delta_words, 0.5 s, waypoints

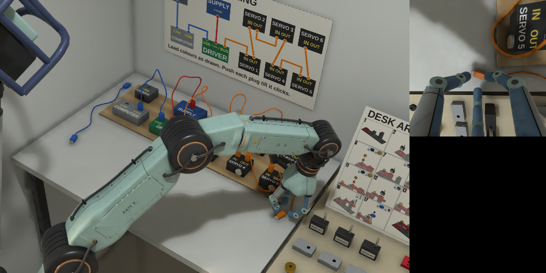R 273 1112 1053, -23 97 1, 91 21 36, 30, tips 0 -23 147, 20 11 146, -20 11 146. Base. Camera 1152, 3 64 77, 100 -5 0

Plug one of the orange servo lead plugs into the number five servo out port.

R right 1 down 2 away 2 tipnear 8 ccw 18 tipleft 6 open 1t500499500i500500500m499500500 B500500500
